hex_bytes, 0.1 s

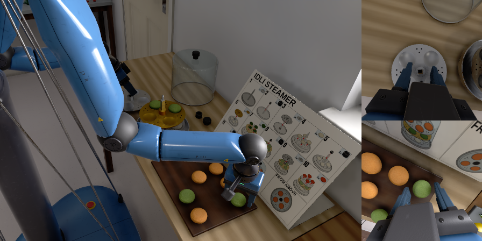R 207 705 535, 7 99 13, 89 0 -45, 60. L -175 682 1050, 44 87 23, 47 0 -88, 46. Base. Camera 744, 3 63 78, 100 -5 0

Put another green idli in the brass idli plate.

8067FD8118008008005DB80080080080080080082E800800800
